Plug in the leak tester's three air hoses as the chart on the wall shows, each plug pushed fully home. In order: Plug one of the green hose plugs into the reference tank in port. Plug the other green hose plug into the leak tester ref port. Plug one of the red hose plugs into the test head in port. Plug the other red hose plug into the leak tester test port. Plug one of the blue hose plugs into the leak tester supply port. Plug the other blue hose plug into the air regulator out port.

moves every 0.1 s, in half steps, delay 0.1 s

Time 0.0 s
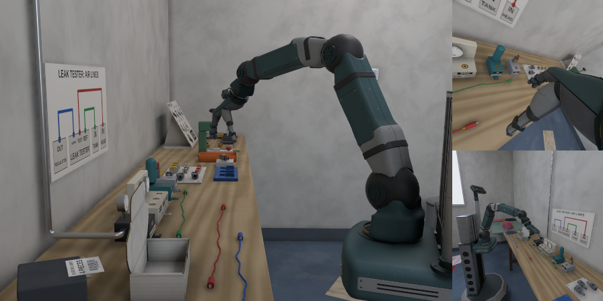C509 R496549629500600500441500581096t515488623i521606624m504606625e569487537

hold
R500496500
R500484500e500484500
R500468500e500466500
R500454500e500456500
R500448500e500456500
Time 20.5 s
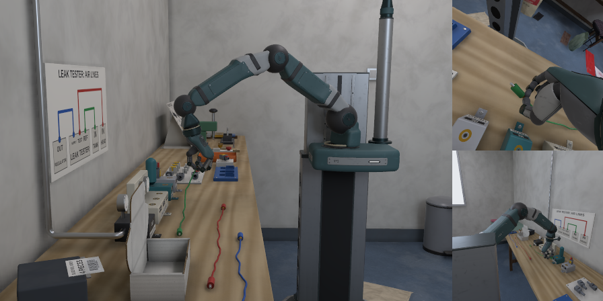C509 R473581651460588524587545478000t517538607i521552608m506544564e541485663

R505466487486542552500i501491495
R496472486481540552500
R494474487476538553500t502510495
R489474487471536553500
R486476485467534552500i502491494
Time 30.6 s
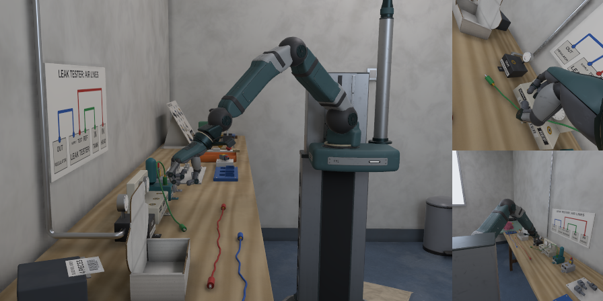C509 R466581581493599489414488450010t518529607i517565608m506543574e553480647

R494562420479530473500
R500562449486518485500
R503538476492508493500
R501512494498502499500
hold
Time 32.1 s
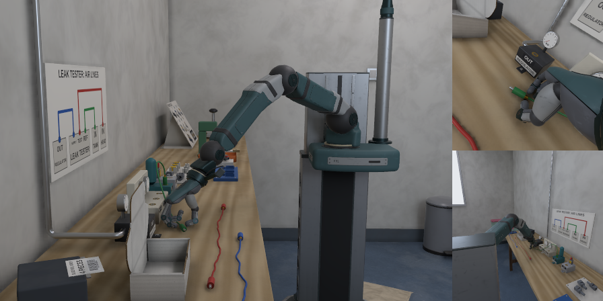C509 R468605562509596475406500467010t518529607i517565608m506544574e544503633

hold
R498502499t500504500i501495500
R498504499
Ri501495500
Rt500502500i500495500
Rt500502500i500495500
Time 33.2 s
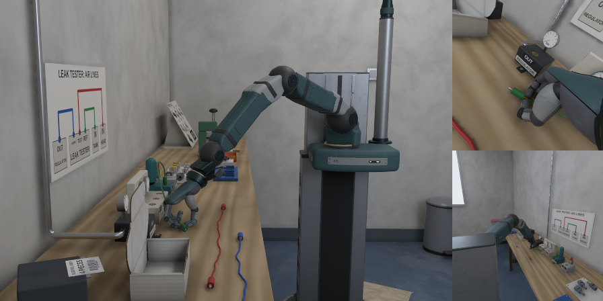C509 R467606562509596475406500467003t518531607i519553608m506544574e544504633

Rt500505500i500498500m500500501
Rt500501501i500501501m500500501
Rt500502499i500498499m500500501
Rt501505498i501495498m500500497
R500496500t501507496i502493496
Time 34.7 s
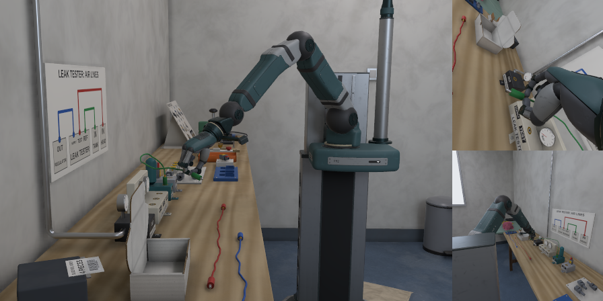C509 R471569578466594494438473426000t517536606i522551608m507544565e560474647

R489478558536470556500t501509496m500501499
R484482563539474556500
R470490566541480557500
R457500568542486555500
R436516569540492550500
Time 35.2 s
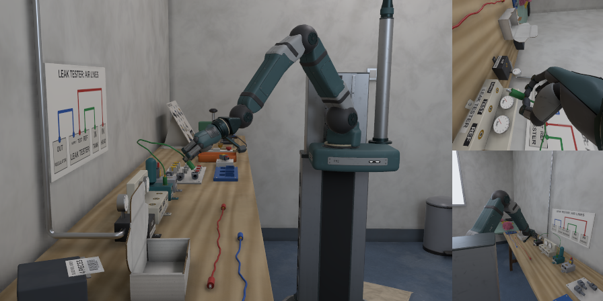C509 R464562597419558509477482404000t517536606i522551608m507544563e561470654

R421528567536498542500
R427532552525502529500
R443528534514504515500
R468514518
R490504506501502503500
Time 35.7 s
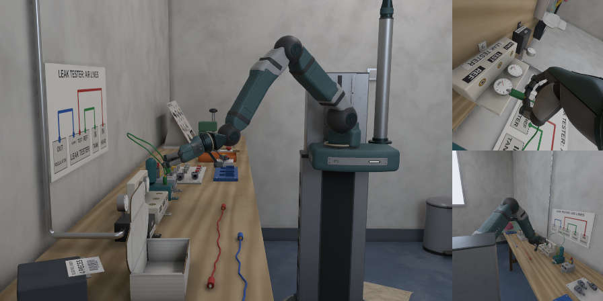C509 R447567610407530519480499402000t517536606i522551608m507545563e550479654

hold
R500500500500500500500
hold
hold
R494518503486502512500
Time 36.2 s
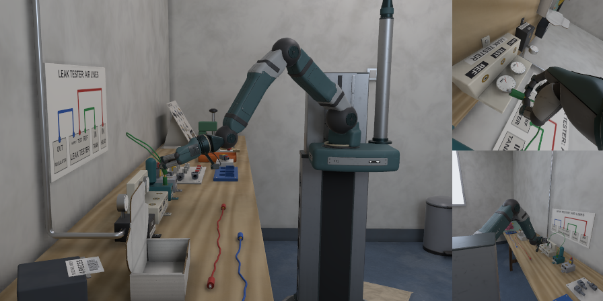C509 R446568610406529519480499402000t517536606i522551608m507545563e549480654

R488538505473504526500
R488548505473504526500
R494544503482502519500
R499536502490500513500
R500528500494500506500
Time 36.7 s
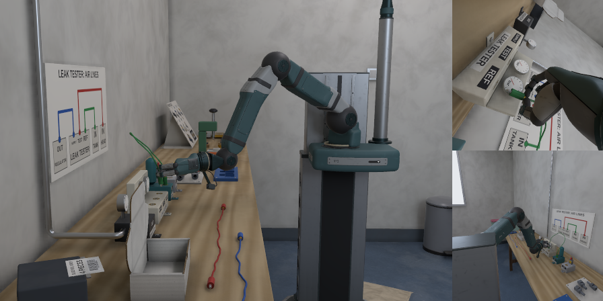C509 R443576611403517518479479405000t517536606i522551608m507545563e540493650

R500516500
hold
hold
R500500500
hold
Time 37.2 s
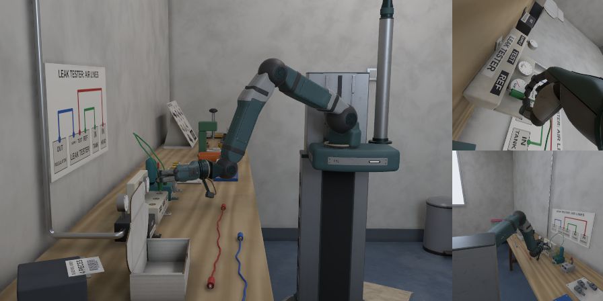C509 R443580611403515517480476405000t517536606i522551608m507545563e538497649

hold
R500504500
R499506497
R499506497
R498506499499500497500
R499504502495500485500
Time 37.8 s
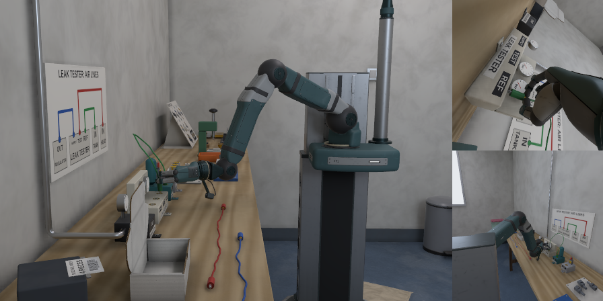C509 R443581611403515517480476405000t517537606i522551608m507545563e537498649

R499504502491502469500
R499502502487504460500
R499502502485506454500
R496504502485508451500
R496500502485510454500
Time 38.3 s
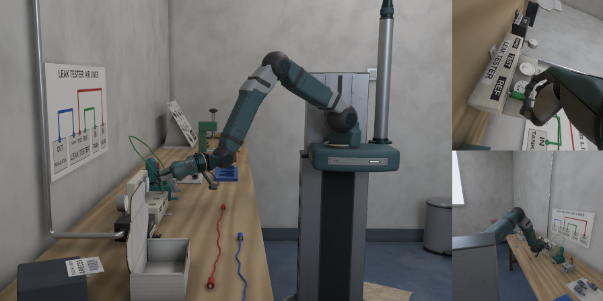C509 R443582611411543517470474408000t516537606i522551608m507545563e541490652

R499502502491508472500
R500504500
R499504497499500497500
hold
hold
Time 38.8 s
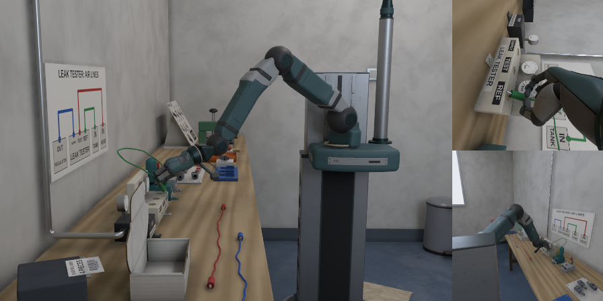C509 R443584612424563518460476412000t516537606i522551608m507545563e543487653

hold
hold
hold
R502488501505496519500
R502478501510492538500
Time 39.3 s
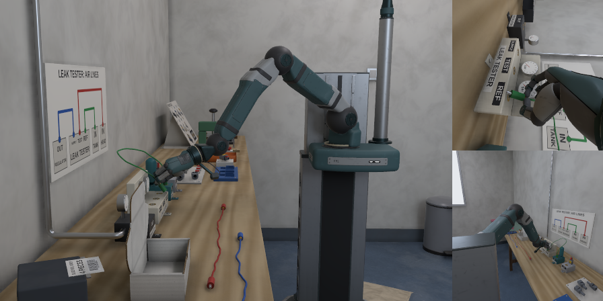C509 R443583612423561518461476411000t516537606i522551608m507545563e543487653

R503480499513490549500
R503488499516492551500
R501494498515496546500
R503496499511498537500
R503498499507500520500
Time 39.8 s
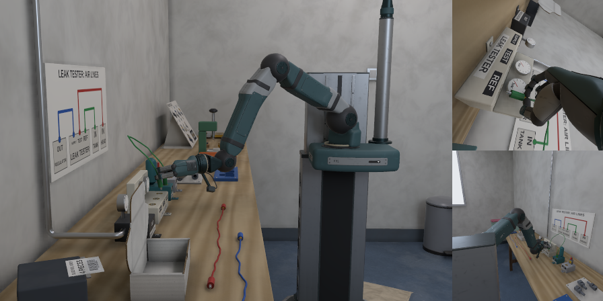C509 R443578611404522517478474406000t516537606i522551608m507545563e540493650

hold
R500500500499500502500
hold
hold
hold
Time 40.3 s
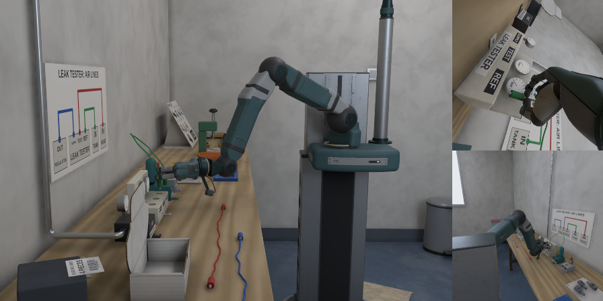C509 R443578611403515517479474406000t516537606i522551608m507545563e538496650

hold
R499510497
R499518495
R499516495
R501510498
R501504498500500500500
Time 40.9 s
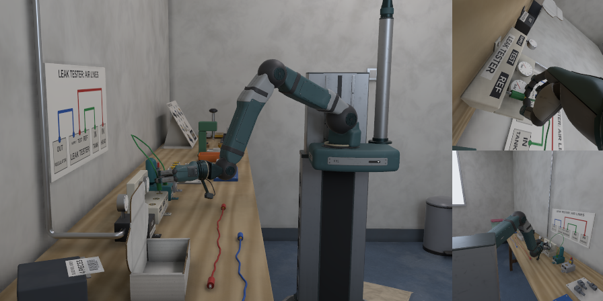C509 R442581611403515517480474406000t516537606i522551608m507545563e537499649

R500504500499500497500
R499502502496500484500
R500502504491502469500
R500502504488504461500
R500502504489506456500
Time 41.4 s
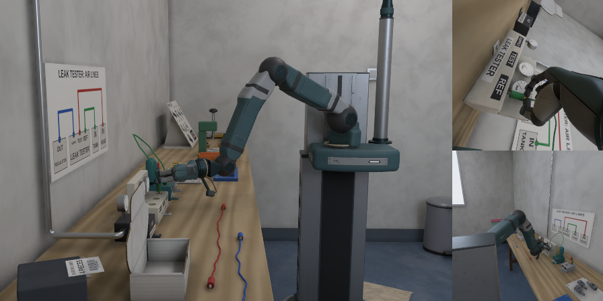C509 R442581611405527516476473407000t516537606i522551608m507545563e539495650

R500502504486508452500
R500502504488510453500
R501506503492508470500
R502510501
R503512499
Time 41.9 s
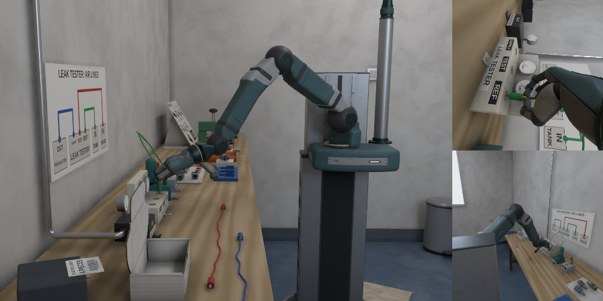C509 R442582612423562517460475412000t515537606i522552608m507545563e543486653

hold
R502510501
hold
R502512501t504510495i500489494
R502518504t504512493i500487492
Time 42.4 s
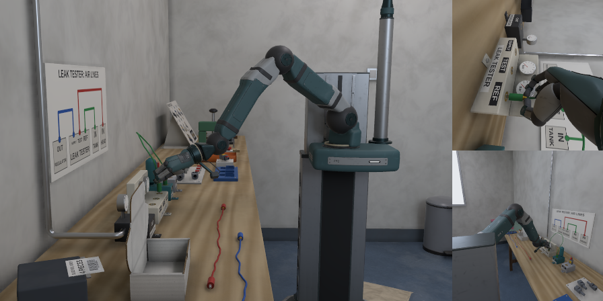C509 R443583612424562517460475412000t515537606i522552608m507545563e543487653

R502526504
R502534504i503487492
R502540504t505512494
R502544504
R502540504
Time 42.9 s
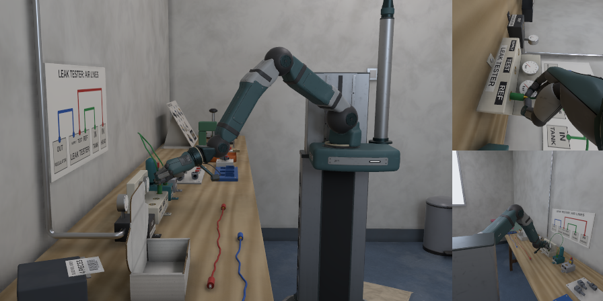C509 R443585612423562517460474412000t514537605i519552607m507545563e542488653

hold
R502536504
R502524501
R502512501
R500502500
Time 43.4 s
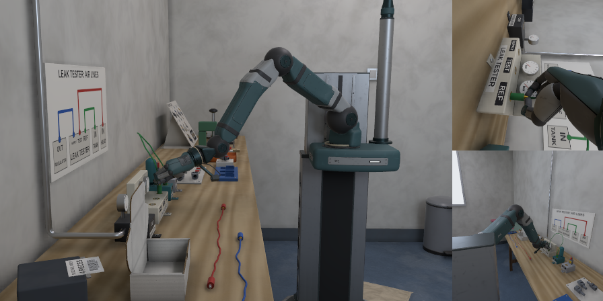C509 R443585612424562517460475412000t514538605i519553607m507545563e542488653

R500496500
R500496500
hold
Rt504511494i502488493
R500498500500500500500t504507497i502492496m500501499
Rt504506497
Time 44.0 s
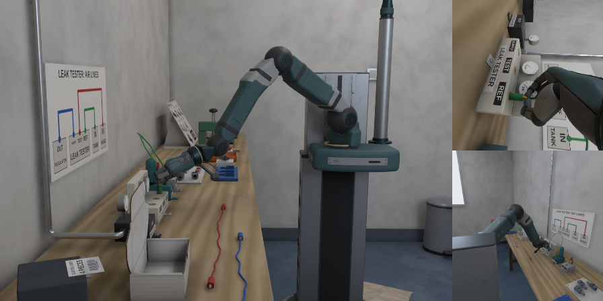C509 R443584612424562518460476412000t515537606i520552608m507545563e543487653

Rt504508496i502491495
hold
Rt504505497i501496496m500499503
Rt503498499i499506499m500497505
Rt503493502i499513500m500499507
Rt502492501i498513500m500500509
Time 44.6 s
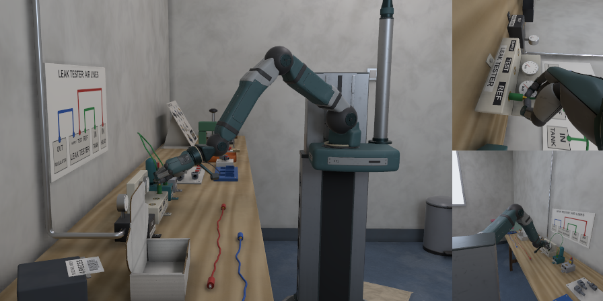C509 R443584612424563518460476412000t515536606i519553607m507544565e543487653

Rm499500508
Rm499500507
hold
R503500499
R516494493500498500500m500501501
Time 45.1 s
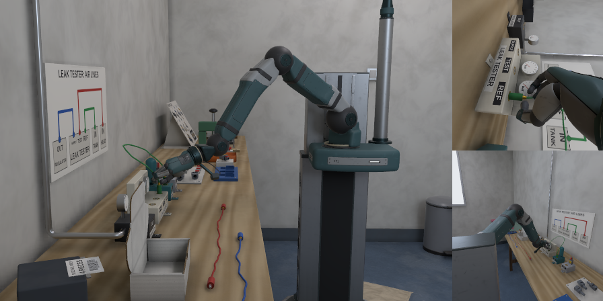C509 R443584612424563518460476412011t517528607i517566607m506543576e543487653

R531486486500496500500i500499500
R553472480500494500500m500500499
R573458478500490500500
R588446478500490500500t500501500
R588444480500490500500m500500499
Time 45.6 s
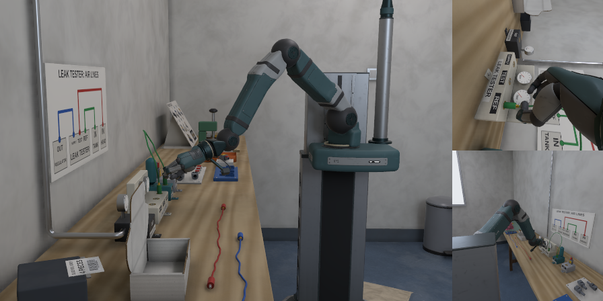C509 R454578608423562514464476410011t517528607i517565608m506543575e550479653

R557466490500494500500
hold
R499500497
hold
hold
